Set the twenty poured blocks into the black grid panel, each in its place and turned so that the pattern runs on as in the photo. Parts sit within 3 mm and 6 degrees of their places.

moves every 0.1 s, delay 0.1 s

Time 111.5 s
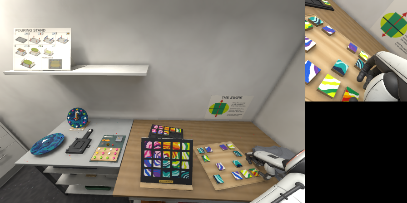C530 R675689344500600501485499599027t523533655i524601657m509561605r486557593l470555584e604568282

R503504496
hold
R499499500500500499500
R499499500
hold
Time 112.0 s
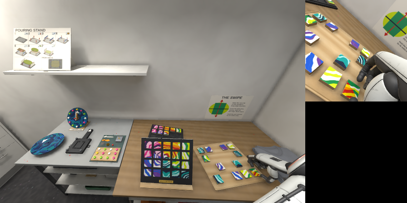C530 R676690343500600501483499599027t523533655i524601657m509561605r486557593l470555584e606570282

hold
hold
R498499500
R497499500
R498499500
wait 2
R498504499500502500500
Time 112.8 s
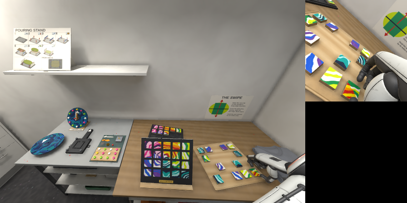C530 R676690343500600501483499599027t523533655i524601657m509561605r486557593l470555584e605570282

R498508498499503500500
R498508499
R499505500500501500500
R499503500
R499501499t501504500i500497500
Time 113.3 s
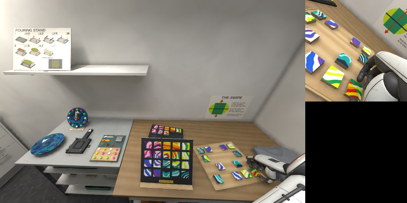C530 R676693343500600500486500599027t523533655i524601657m509561605r486557593l470555584e606570282

Rt501507500i500495500
Ri500495500
Rt500499500i500499500
R499500500t500502498i501496498m500500499r500500499l500500499
Rt500505497i501493497m500500496r500500496l500500496
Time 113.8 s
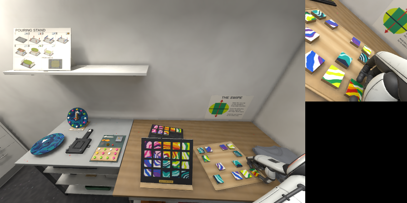C530 R676694343500600500486500599022t524536655i524597657m509561605r486557593l470555584e606570282

R499499500t501509497i502491497m500499495r500500496l501501496
R499494500m500500495r500500496l501501496
R498489500t501510497i501491497m500500495r500500496l501501496
R495484504500502500500m500500495r500501496
R490480510500504500500m500500496r500501496l500501497
